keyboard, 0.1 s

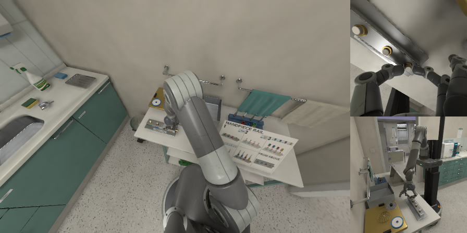R -27 853 480, 0 100 0, 93 0 36, 18, tips 0 -22 157, 30 105 171, 0 19 160, -30 105 171. Base. Camera 904, 0 82 57, 100 0 0

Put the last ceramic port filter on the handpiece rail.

> r2 z4 index 0 5 -3 ring 0 6 -4
